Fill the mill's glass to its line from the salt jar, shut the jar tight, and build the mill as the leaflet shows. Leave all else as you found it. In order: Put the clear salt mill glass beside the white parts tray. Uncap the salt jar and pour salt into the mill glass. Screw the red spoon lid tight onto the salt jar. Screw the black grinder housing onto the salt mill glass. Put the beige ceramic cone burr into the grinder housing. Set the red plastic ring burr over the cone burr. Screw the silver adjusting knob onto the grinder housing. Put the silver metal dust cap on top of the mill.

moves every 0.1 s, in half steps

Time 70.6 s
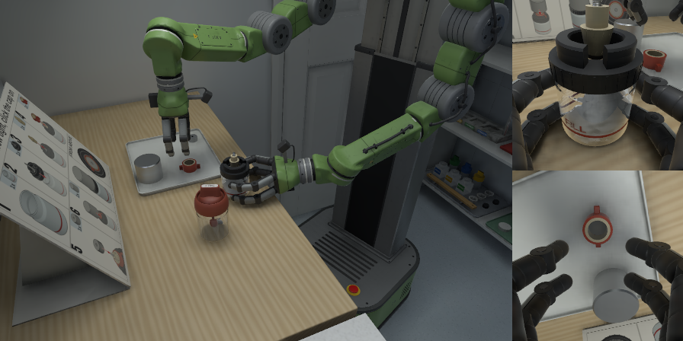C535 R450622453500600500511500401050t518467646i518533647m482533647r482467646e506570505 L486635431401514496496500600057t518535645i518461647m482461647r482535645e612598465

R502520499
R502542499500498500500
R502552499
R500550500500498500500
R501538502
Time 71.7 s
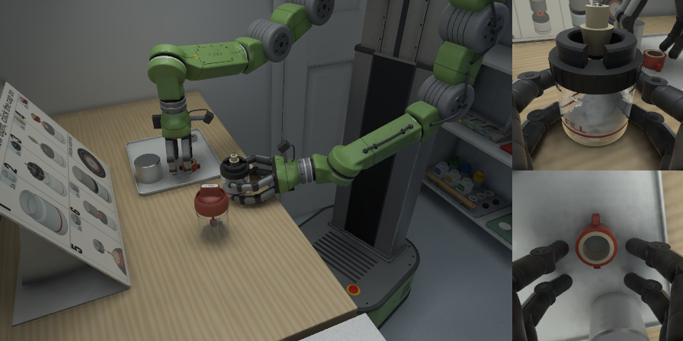C535 R450636452500600501512501401050t518467646i518533647m482533647r482467646e506575505 L486635431401514496496500600057t518535645i518461647m482461647r482535645e612598465

R501500502t500507500i500491499m500492500r500508500
R501500502t500502501i500498500m500498500r500501500
Rt500508498i500487497m500488497r500512497
Rt500501500i500499500m500498500r500502500
Rt500504501i500496501m500496501r500503501
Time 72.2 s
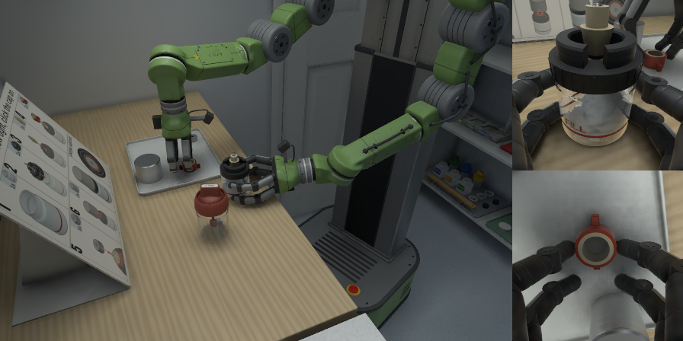C535 R450636453500600500512500401036t518473646i518525646m482525646r482475645e506575505 L486635431401514496496500600057t518535645i518461647m482461647r482535645e612598465

Rt500498501i500503501m500498501r500502501
hold
R500494500t500511496i500484495m500485495r500515495
R504470498t500524492i500467487m500470487r500529488
R508442494t500529488i500461481m500466482r500534483
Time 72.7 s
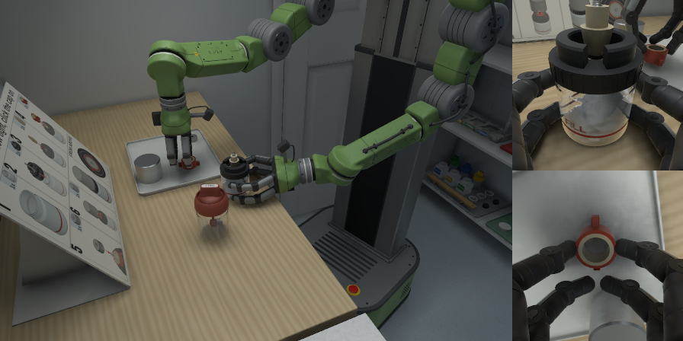C535 R450632452500600500512500401030t518476646i518522646m482505640r482494640e506574505 L485635431401514496496500600057t518535645i518461647m482461647r482535645e612599465

R527416482500502500500t500525490i500467484m500481490r500519490
R547404467500504500500t500521493i500471489m500491497r500509497
R566406450500506500500t500517495i500477492m500496500r500503500
R578420443502506499500t500513496i500482494m500500501r500500501
R588442437502506499500t500510498i500485496m500504502r500496502
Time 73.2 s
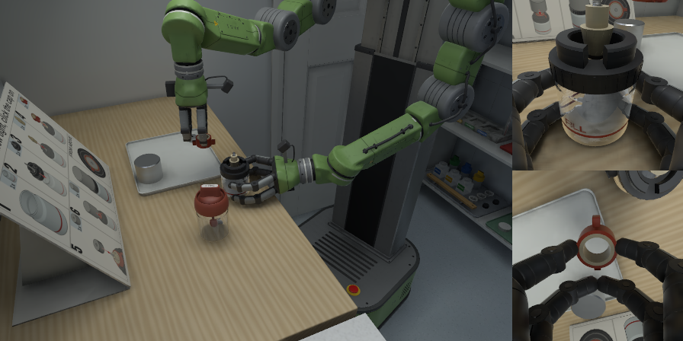C535 R465609441499600500508500400031t518476646i518523646m482506642r482493642e511566501 L486635431401514496496500600057t518535645i518461647m482461647r482535645e612599465

R589464434501508497500t500507498i500489497m500507502r500494502
R573484446t500506499i500491498m500508503r500492503
R548496465t500505499i500493499m500508503r500492503
R524500485t500504499i500494499m500506502r500493502
Ri500495499m500505501r500495501
